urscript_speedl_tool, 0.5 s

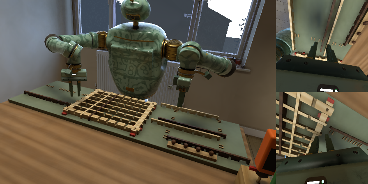R -280 378 810, 0 100 0, -96 0 -28, 22. L 210 326 688, 0 100 0, -36 0 -93, 30. Base. Camera 1231, 3 39 92, 100 -8 0

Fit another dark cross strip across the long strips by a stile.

speedl(in_tool([-0.050, 0.104, -0.001, 0.01, 0.00, -0.71]), a=5) # right
rq_move(204) # right
speedl(in_tool([0.000, 0.000, 0.000, 0.00, 0.00, 0.00]), a=5) # left
rq_move(185) # left
set_base([0.000, 0.000, 0.000])
